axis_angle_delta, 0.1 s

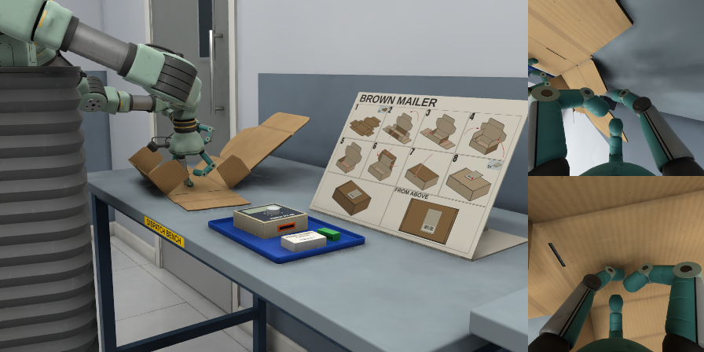R 463 86 811, 6 9 -99, 56 82 11, 14, tips 0 6 142, 17 10 109, -17 10 108. L 573 388 846, 35 -66 -66, 21 74 -64, 9, tips 0 0 146, 16 -9 108, -16 -10 108. Base. Camera 188 -1342 1125, 32 93 -20, 95 -32 0

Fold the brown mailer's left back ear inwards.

right position: -0.3 -0.4 -2.2; rotation: -0.79 0.61 -0.08 1.9; gripper: 3.3; thumb: 0.0 -4.0 1.6; index: 0.0 0.0 0.0; middle: 0.0 -0.1 0.0
left position: 1.3 -2.7 -2.4; rotation: 0.12 -0.89 -0.45 0.5; gripper: 0.9; thumb: 0.0 0.0 0.0; index: 0.0 0.0 0.0; middle: 0.0 0.0 0.0
